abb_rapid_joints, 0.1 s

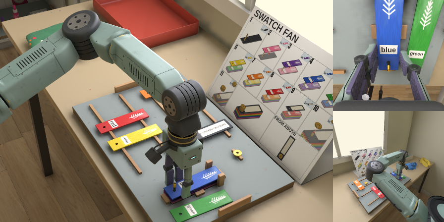R joints 1 108 86 99 71 91 94, 532 -401 56, 0 0 -100, -26 -97 0, 39. Torso joints 552. Base. Camera -49 -916 903, 56 54 -63, 70 -71 1
MoveAbsJ [1.2,108.3,86.3,98.7,71.2,90.9,94.2], vmax, fine, tool0;
g_MoveTo 38.9;
Set_torso [552.5];
Set_base [0.0,0.0,0.0];

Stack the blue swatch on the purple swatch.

MoveAbsJ [1.2,108.0,86.6,99.0,71.5,90.5,94.0], vmax, fine, tool0;
g_MoveTo 30.1;
Set_base [0.0,0.1,0.0];
